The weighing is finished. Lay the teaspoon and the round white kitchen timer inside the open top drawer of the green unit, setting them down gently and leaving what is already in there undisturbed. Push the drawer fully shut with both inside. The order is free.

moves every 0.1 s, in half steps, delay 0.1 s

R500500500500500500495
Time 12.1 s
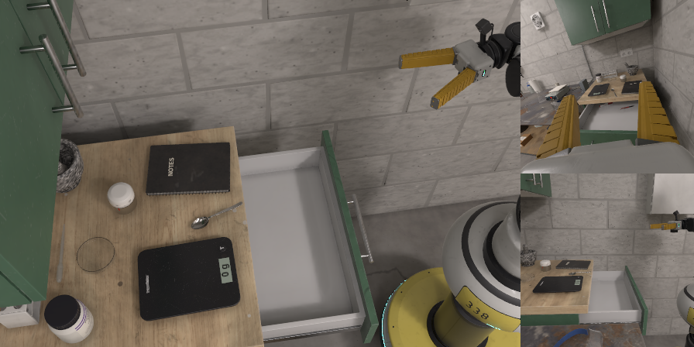C557 R581723454407507464464507593111e647655394

R486506494501500497500
R464514486503498495487
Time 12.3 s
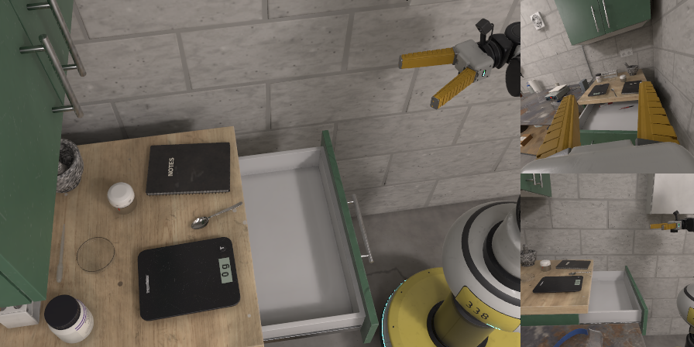C557 R581723454407507464464507593111e647655394

R439524475506498492500
R421534469507498489479
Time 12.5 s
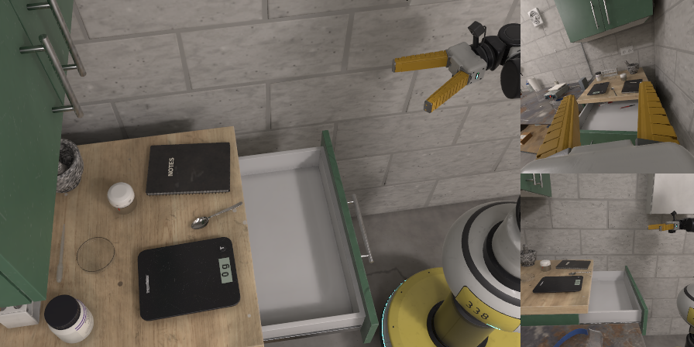C557 R576725452408510463463506593105e647655393

R411538466508496487500
R407538465508496487491
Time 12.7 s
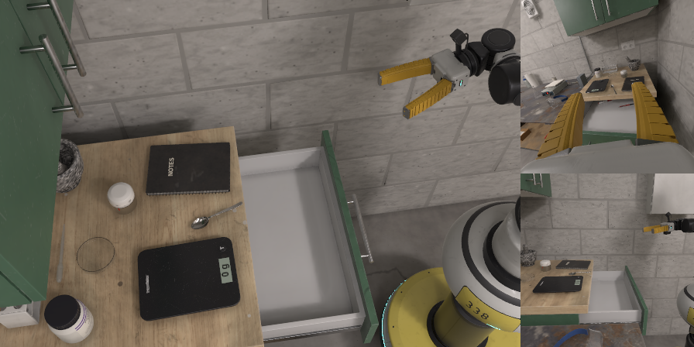C557 R567729448409515462462505592090e646655393

R407538465508498487500
R408538463508498487491
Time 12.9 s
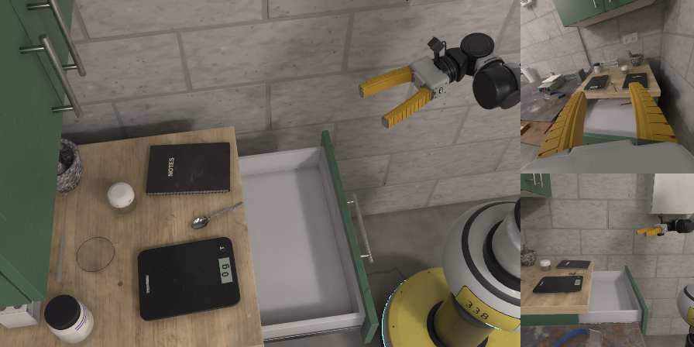C557 R559732446410519461461505592081e644655393

R409538464510498486500
R407538465510498484492
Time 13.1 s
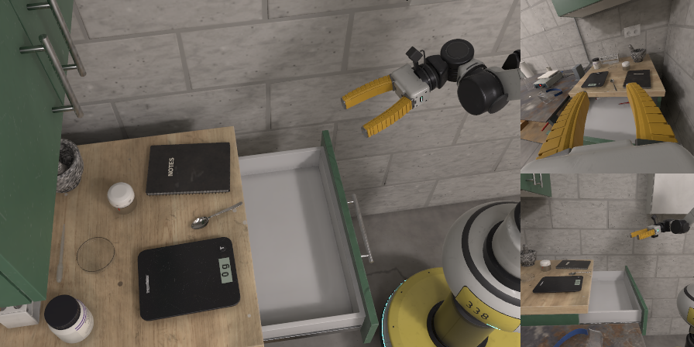C557 R546737441412526460459504591073e642655394

R406538463508498485500
R407538465508498487491
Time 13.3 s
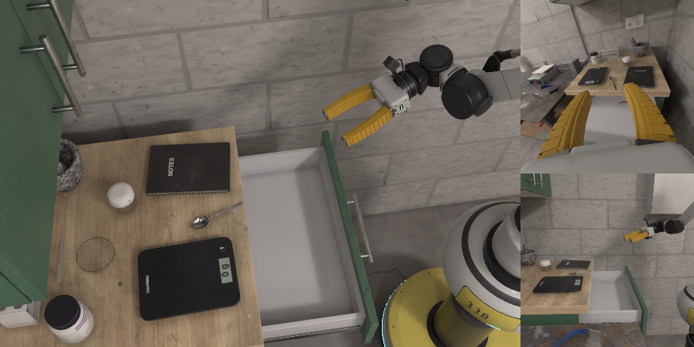C557 R536741437414532459458503591065e640655396

R407538465508498487500
R406538463510498486491
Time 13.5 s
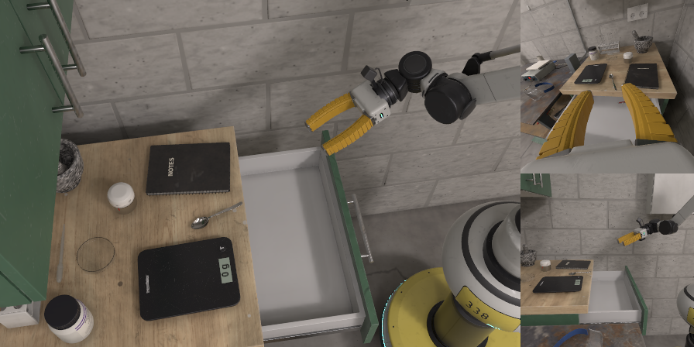C557 R526745433417537459457503590057e636656398

R406538463510498486500
R407536465508498487491
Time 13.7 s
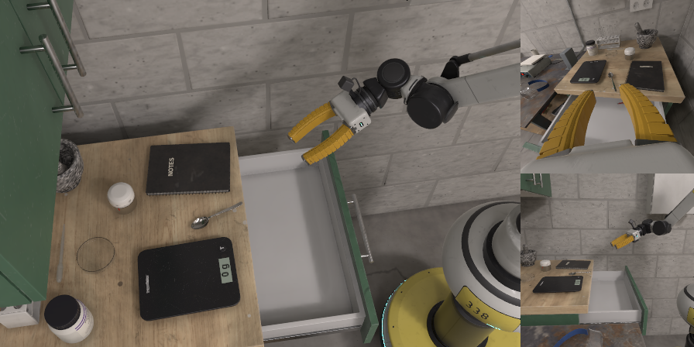C557 R515750429419543460456501590048e631657400

R407536467508498487500
R404538464508498487492
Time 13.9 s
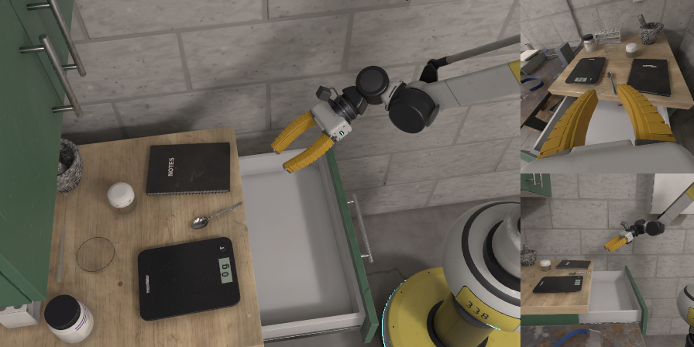C557 R508753426421547460455501589040e625659401

R404540464508498487500
R406544463509498489495
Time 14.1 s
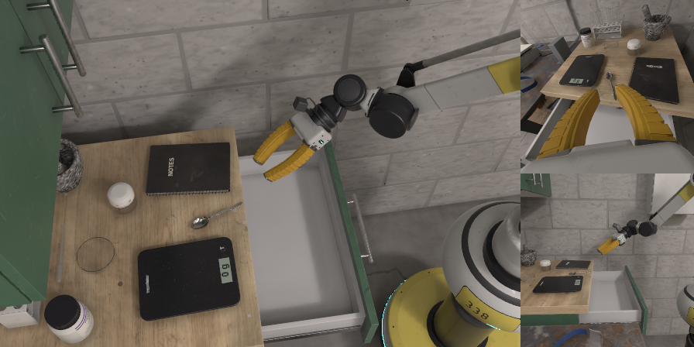C557 R495758421425553461454501589033e619661402

R410552464507498489500
R415560465506498492500
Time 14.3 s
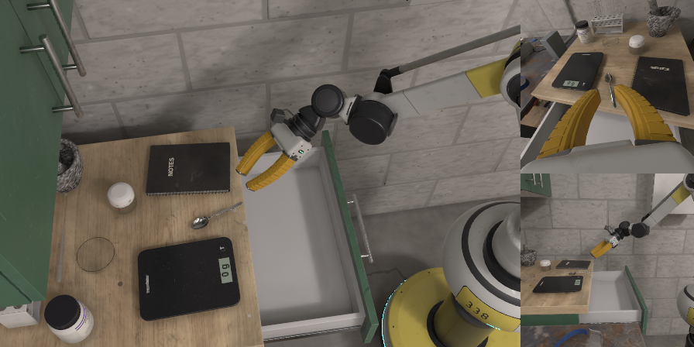C557 R485763417428557461453500588029e611664403

R425562470504498494500
R441558473
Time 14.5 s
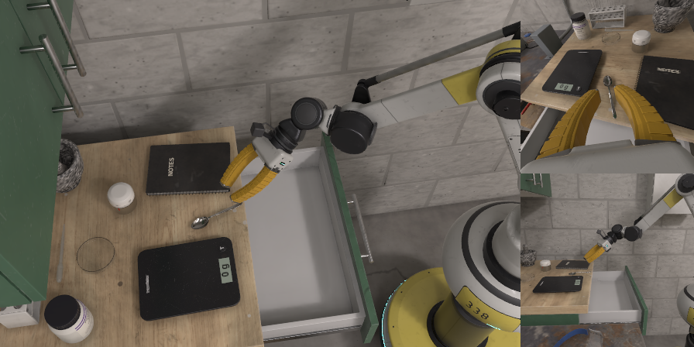C557 R476770414430560462452500588029e603668404

R455552477501500497500
R470540485501502497497
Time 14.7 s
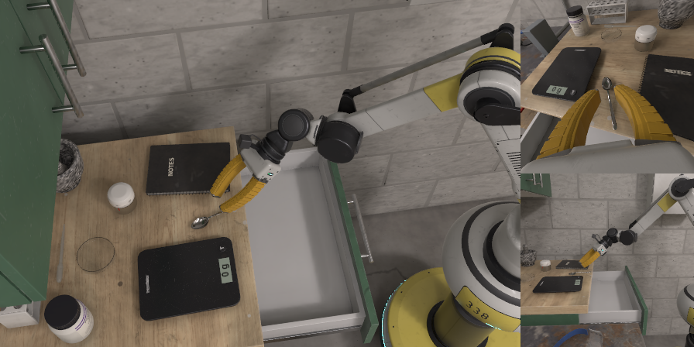C557 R471774412431561461451500587029e596673405

R484524490
hold
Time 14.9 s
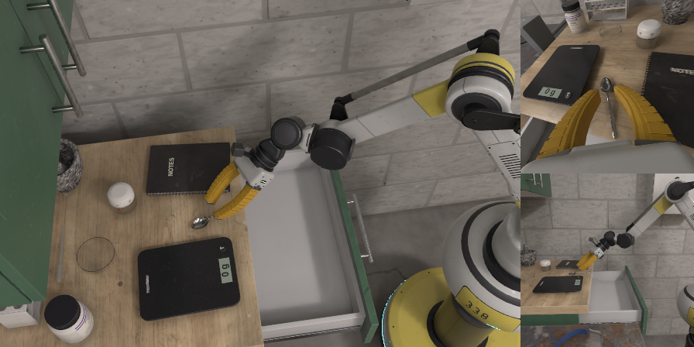C557 R467779409431562462452500588029e592676405

R498502501
hold
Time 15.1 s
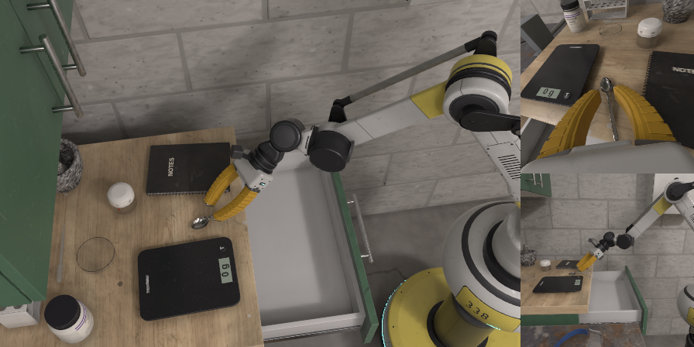C557 R467780409431562462452500588026e591677405

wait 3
R500504500500498500500
R500510500500496500500
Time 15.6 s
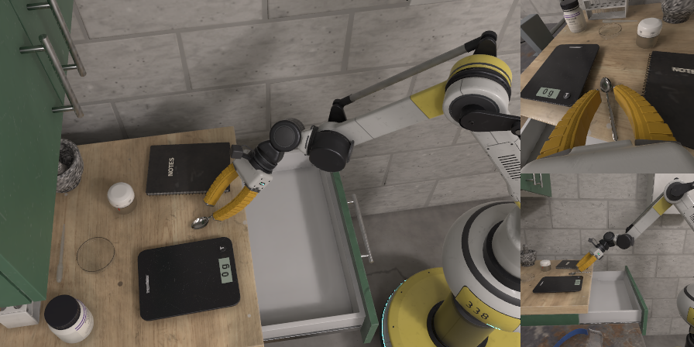C557 R467780409431562462452500588026e591677405

R500512500500496500500
R500510500500496500500
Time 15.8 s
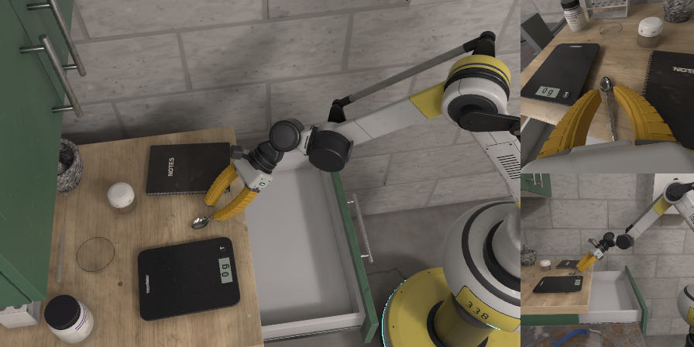C557 R467781409431562461451500587026e590678405

R500510500
R500512500
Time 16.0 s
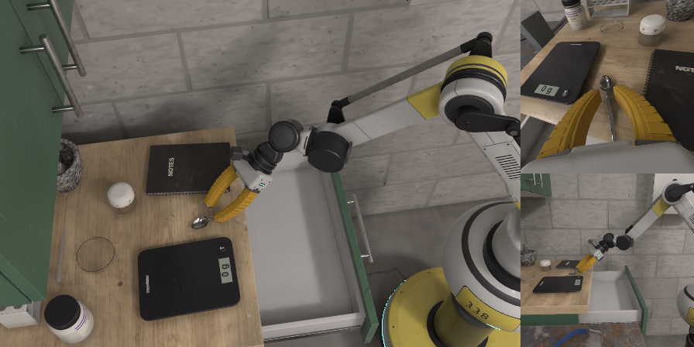C557 R467782409432562460450500586026e589678406

R500512500
R500510500
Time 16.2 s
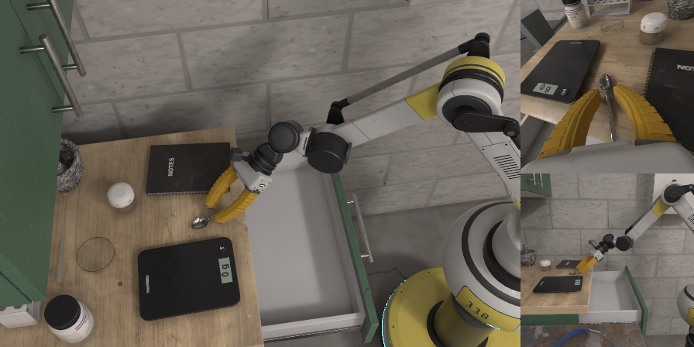C557 R467784409432562460449500586026e588679406

R500508500
R500508500
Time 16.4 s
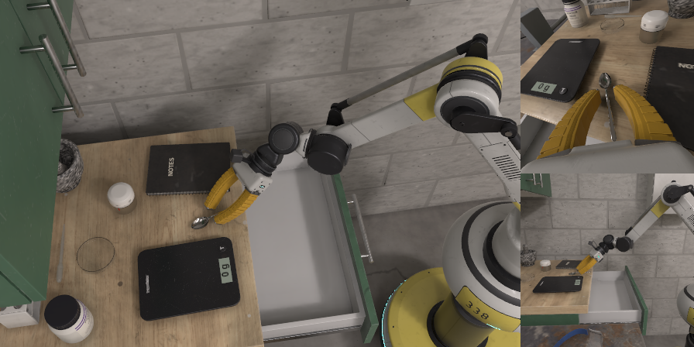C557 R467785409432562460449500586026e588680406

R500508500
R500508500
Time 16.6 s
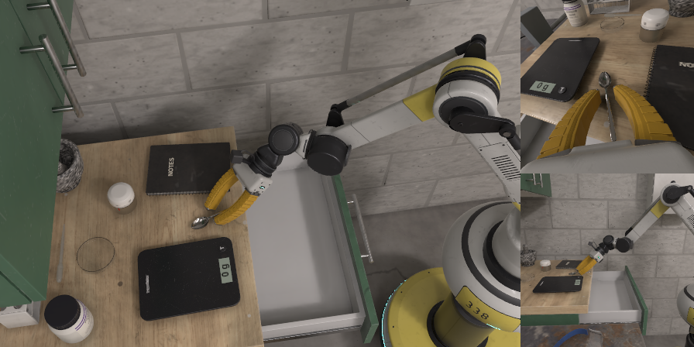C557 R467785409432562460449500586026e587680407

R500500500
hold
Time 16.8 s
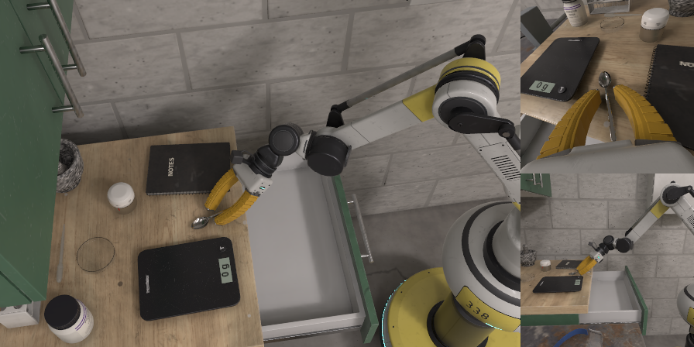C557 R467786409432561460450500586026e587680407

hold
hold
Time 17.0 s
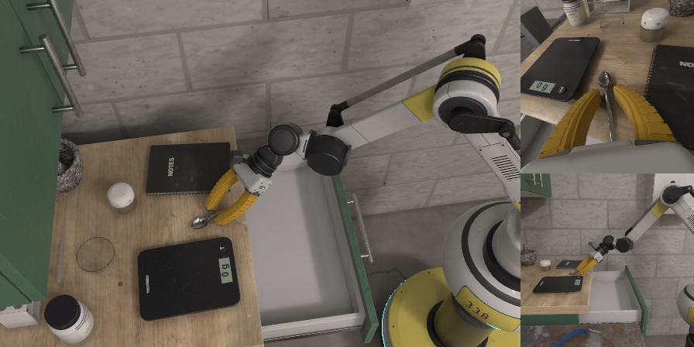C557 R467786409432562460449500586026e587680407

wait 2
R500500500500500500490
R500500500500500500490
R500500500500500500490
hold
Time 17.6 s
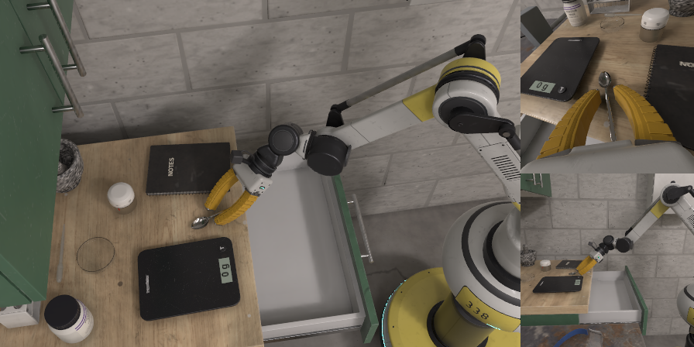C557 R467786409432562460449500586026e587680407

R500500500500500500478
hold
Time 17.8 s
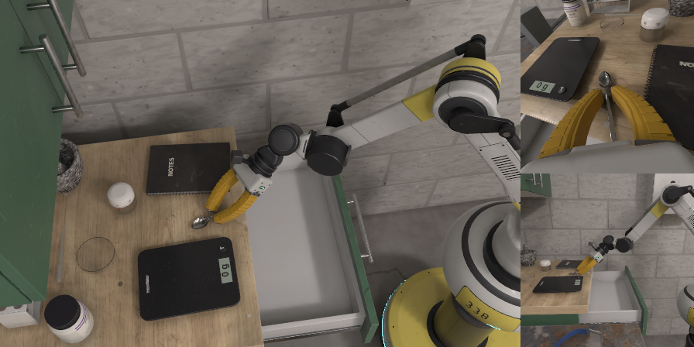C557 R467786409432562460449500586017e587680407

hold
hold
hold
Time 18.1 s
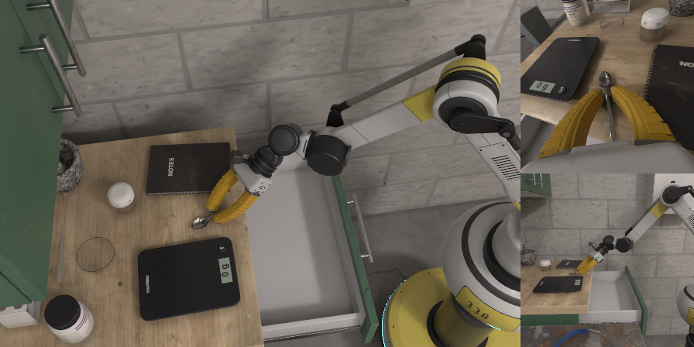C557 R467786409432562460449500586017e587680407

hold
R500496500
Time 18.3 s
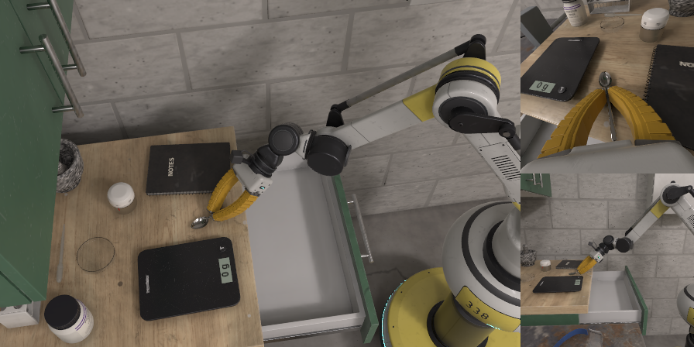C557 R467785409432562460449500586003e587680407

R503486501
R508470504
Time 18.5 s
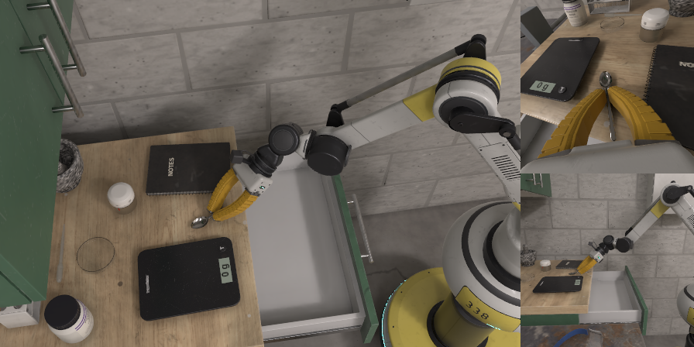C557 R467785409432562460449500586003e588680406

R516456510
R518458511
